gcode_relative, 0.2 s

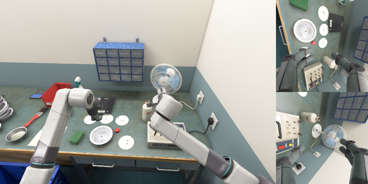R 665 -92 374, 83 -2 -55, 54 23 81, 94, tips 0 -56 145, 12 55 147, -12 55 147. L 639 254 298, 55 -2 -84, 83 -4 55, 46, tips 0 34 145, 12 -29 147, -12 -29 147. Camera 90 6 836, 81 5 -58, 6 -100 0

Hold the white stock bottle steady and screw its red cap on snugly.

T1 G91 G1 X16.5 Y18.6 Z-0.1 A-14.3 B3.4 C6.1 S94.4
T2 G91 G1 X18.8 Y-12.3 Z-13.8 A-4.5 B8.8 C10.8 S46.3
